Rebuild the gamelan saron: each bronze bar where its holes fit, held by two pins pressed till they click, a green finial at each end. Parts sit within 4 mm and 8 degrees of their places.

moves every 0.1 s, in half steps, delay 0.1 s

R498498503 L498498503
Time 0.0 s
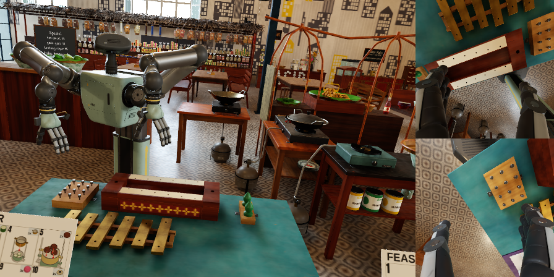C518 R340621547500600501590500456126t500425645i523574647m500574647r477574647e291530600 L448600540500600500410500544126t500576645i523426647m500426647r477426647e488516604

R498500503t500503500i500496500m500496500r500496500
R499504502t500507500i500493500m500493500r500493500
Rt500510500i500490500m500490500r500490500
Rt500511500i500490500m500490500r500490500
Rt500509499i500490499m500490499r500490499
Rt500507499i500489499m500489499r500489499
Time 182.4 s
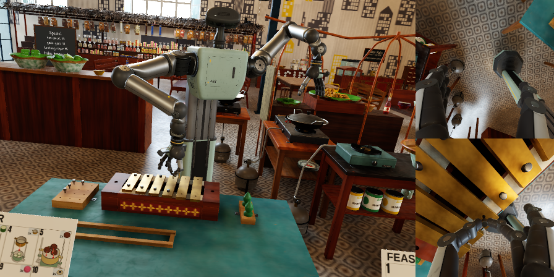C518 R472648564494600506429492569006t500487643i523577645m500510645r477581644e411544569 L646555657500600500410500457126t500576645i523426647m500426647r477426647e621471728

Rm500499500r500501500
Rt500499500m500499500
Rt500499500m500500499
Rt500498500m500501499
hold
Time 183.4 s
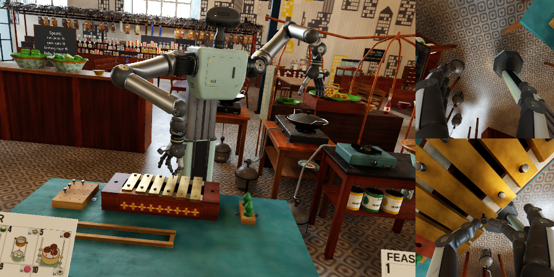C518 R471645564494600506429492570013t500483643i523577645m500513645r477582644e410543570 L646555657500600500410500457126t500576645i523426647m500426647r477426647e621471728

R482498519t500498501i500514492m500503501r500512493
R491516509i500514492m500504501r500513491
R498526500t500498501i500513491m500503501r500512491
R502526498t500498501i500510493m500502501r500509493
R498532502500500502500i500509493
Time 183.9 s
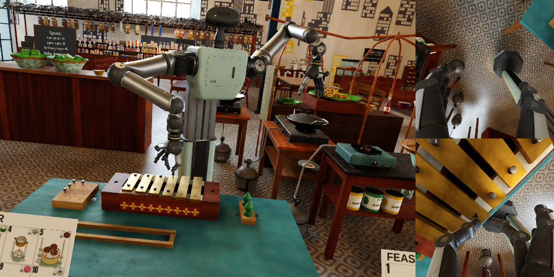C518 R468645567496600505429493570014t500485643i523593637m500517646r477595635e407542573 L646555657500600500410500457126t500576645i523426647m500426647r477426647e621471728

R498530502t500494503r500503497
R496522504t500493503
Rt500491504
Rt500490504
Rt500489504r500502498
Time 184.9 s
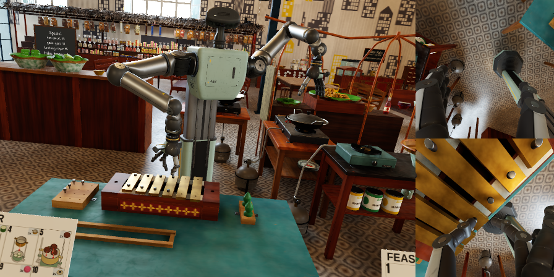C518 R465645566495600505429493570030t500472647i523601630m500519646r477597634e405542574 L646555657500600500410500457126t500576645i523426647m500426647r477426647e621471728

R393488479500502500500t500507498i500501499
R391498481500502502500r500502498
R392504477500502502500
R394506475500502500500
R394506477500504500500r500502498
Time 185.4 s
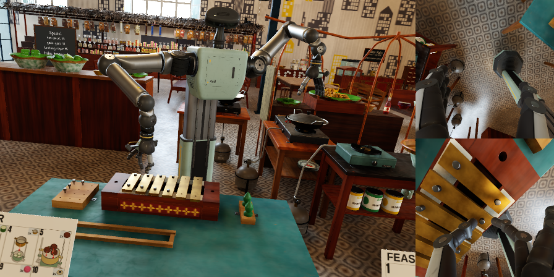C518 R436644559495600506430492571025t500477645i523602629m500520646r477601631e390535590 L645554657500600500410500457126t500576645i523426647m500426647r477426647e621471728

R392508477
R393510479500502502500
R395512479500502502500
R392512477
R394514477500502502500
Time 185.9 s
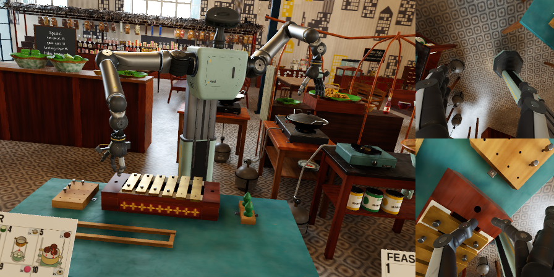C518 R406647552494600506432492573024t500478645i523602629m500520646r477600631e385531600 L645555657500600500410500457126t500576645i523426647m500426647r477426647e621471728

R397516480500504502500
R397516480
R395518477500502500500
R397522478500502502500
R397526480500502502500
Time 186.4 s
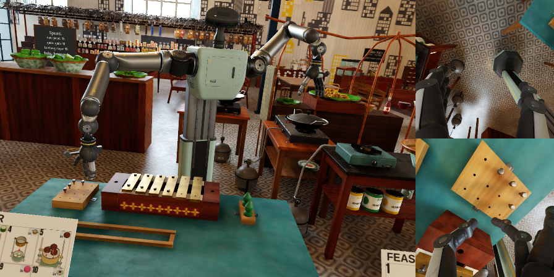C518 R377652545494600507434491574024t500478645i523602629m500520646r477600631e385532598 L645555657500600500410500457126t500576645i523426647m500426647r477426647e621471728

R401528480500502502500e530534452
R419534483
R445536485
R470540498
R492534501
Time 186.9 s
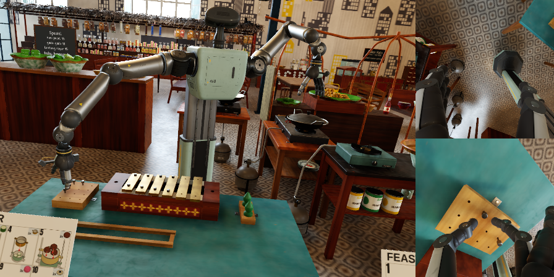C518 R356662540494600508435490575024t500478645i523602629m500520646r477600631e394543586 L645555657500600500410500457126t500576645i523426647m500426647r477426647e621471728

R500518504
hold
R502498502
hold
hold
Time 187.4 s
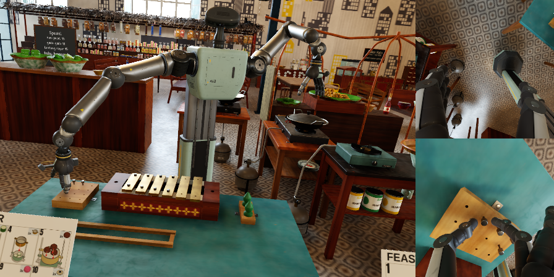C518 R356666540494600508435490575024t500478645i523602629m500520646r477600631e397547584 L645555657500600500410500457126t500576645i523426647m500426647r477426647e621471728

hold
hold
R502496502
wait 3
Rt500504499m500497500r500502498
R502500502t500505499i500500501m500495499
Rt500514495i500496503m500481493r500499500
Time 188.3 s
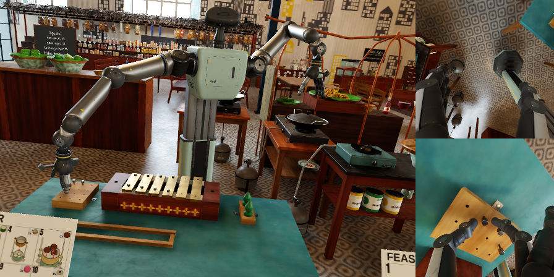C518 R356666540494599508435490575023t500478645i523602629m500519646r477600631e397547584 L645555657500600500410500457126t500576645i523426647m500426647r477426647e621471728

Rt500502500i500500501m500499500r500502498
Rt500503501m500499502r500503497
Rt500506498i500503498m500492497r500504497
Rt500518492i500499500m500473486r500501499
Rt500528484i500495504m500460472r500497502
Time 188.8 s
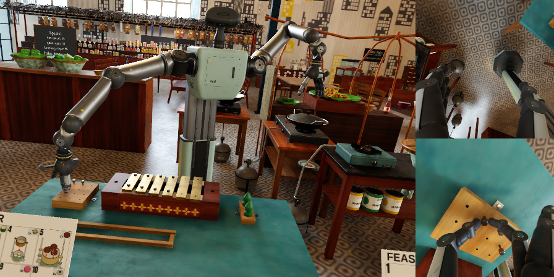C518 R356666540494599508435490575010t500485644i523601631m500513646r477599633e397547584 L645555657500600500410500457126t500576645i523426647m500426647r477426647e621471728

Ri500494505m500462474r500493505
Ri500494505m500463475r500494505
Ri500494505r500493505
Ri500493505r500493504
Ri500494504r500494504
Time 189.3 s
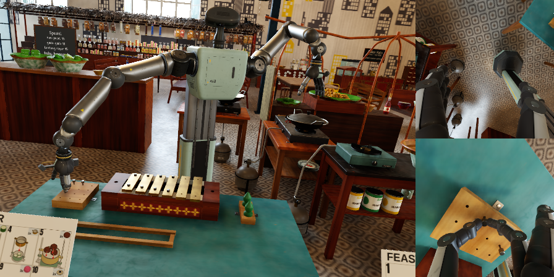C518 R356666540494599508435490575006t500487643i523594637m500510644r477593637e397547584 L645555657500600500410500457126t500576645i523426647m500426647r477426647e621471728

Ri500497502r500493504
R500494502i500497502r500493504
R500476502
R504456504
R522444502r500497501
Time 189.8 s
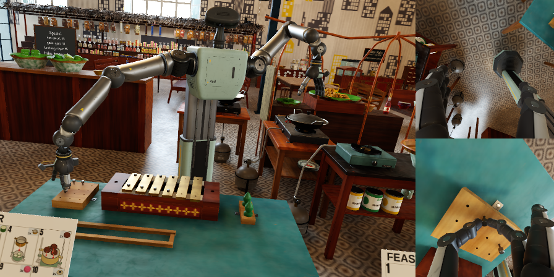C518 R356664540493599508435490575006t500487643i523588641m500510644r477582643e396546585 L645555657500600500410500457126t500576645i523426647m500426647r477426647e621471728

R544440500
R568446498r500497501
R587452493
R597460490500498498500
R599466490
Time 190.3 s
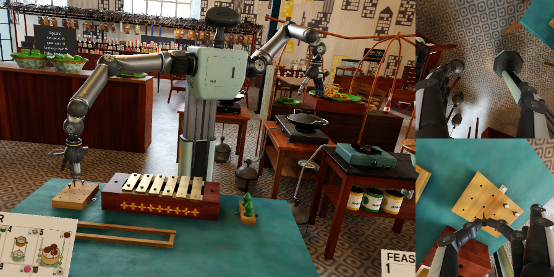C518 R370650539493600507435490575006t500487643i523587641m500510644r477579645e389535593 L645555657500600500410500457126t500576645i523426647m500426647r477426647e621471728

R603470490
R603472492500498500500
R601476492
R605476493500498498500
R605478491
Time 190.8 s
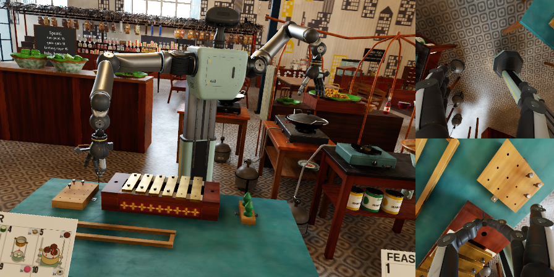C518 R398642536493600507433490574006t500487643i523587641m500510644r477578645e389533593 L645555657500600500410500457126t500576645i523426647m500426647r477426647e621471728

R605480491500498498500
R605482493
R603482490500498500500e534500453
R603484490500496500500e540502451
R603484490e542508453
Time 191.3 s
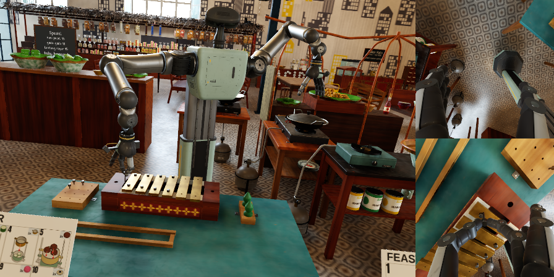C518 R427637533494600506432491573006t500487643i523587641m500510644r477578645e395534583 L645555657500600500410500457126t500576645i523426647m500426647r477426647e621471728

R603488494e548508450
R603488492500498498500
R605492491e563500445
R605496491500498498500e569488445
R605498491e577486444
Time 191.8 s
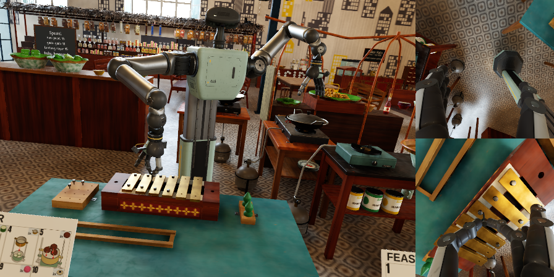C518 R455634531494600506430491571006t500487643i523587641m500510644r477578645e409535570 L646555657500600500410500457126t500576645i523426647m500426647r477426647e621471728

R601502492500498500500e580488450
R593512494e580492458
R581524493498498498500e573502466
R548530496e548516480
R520526500
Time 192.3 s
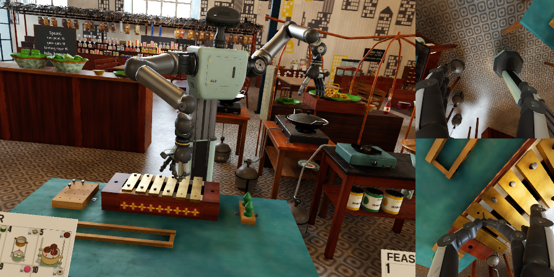C518 R482637528494600506429492570006t500487643i523587641m500510644r477578645e430533558 L646555657500600500410500457126t500576645i523426647m500426647r477426647e621470728

R504516502
hold
hold
hold
hold
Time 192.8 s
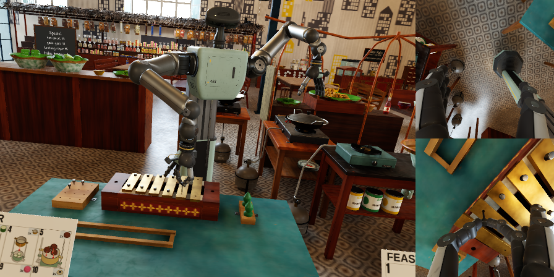C518 R485641528495600506429492570006t500487643i523587641m500510644r477578645e433535557 L646555657500600500410500457126t500576645i523426647m500426647r477426647e621471728

hold
hold
R496500502
hold
hold
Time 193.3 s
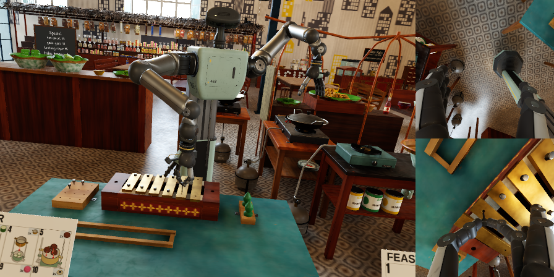C518 R485641528495600506429492570006t500487643i523587641m500510644r477578645e433535557 L646555657500600500410500457126t500576645i523426647m500426647r477426647e621471728

hold
R500506502
R500514502
R500516502
R500510500
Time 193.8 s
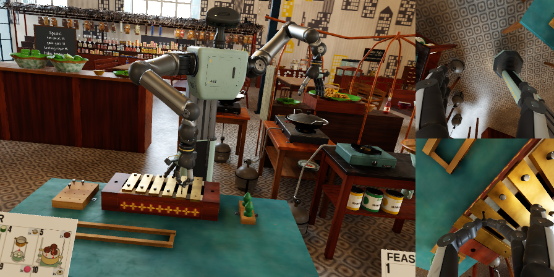C518 R485643528495600506429492570006t500487643i523587641m500510644r477578645e433536557 L646555657500600500410500457126t500576645i523426647m500426647r477426647e621471728

R498504502
hold
hold
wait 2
R500500502
R500504502
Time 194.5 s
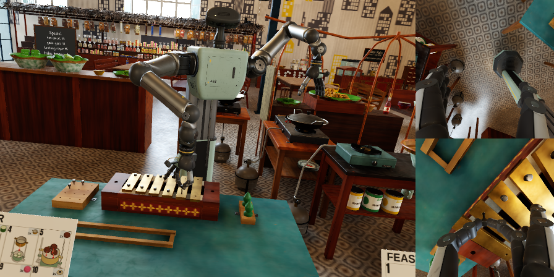C518 R485645528495600506429492570006t500487643i523587641m500510644r477578645e433537557 L646555657500600500410500457126t500576645i523426647m500426647r477426647e621471728

R498506502
R498508502
R500510502
R500510502
R498508502
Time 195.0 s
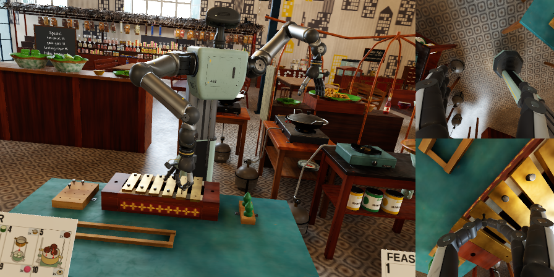C518 R485647528495600506429492570006t500487643i523587641m500510644r477578645e434538557 L646555657500600500410500457126t500576645i523426647m500426647r477426647e621471728

hold
hold
hold
R498508502
R498514502t500520490m500471483
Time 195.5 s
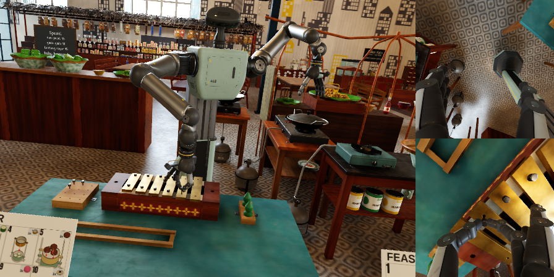C518 R485648528495600506429492570006t500487643i523587641m500510644r477578645e434539556 L646555657500600500410500457126t500576645i523426647m500426647r477426647e621471728

R500512502t500507497m500489496
Rt500499500m500500501
hold
Rt500499500m500500499
Rt500499500m500500499
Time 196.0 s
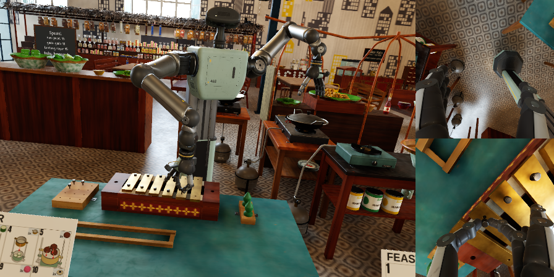C518 R485649528495600506429493570009t500486643i523587641m500513646r477578645e435540556 L646555657500600500410500457126t500576645i523426647m500426647r477426647e621471728

Rt500498500
hold
R498494502
R498476502
R498460504
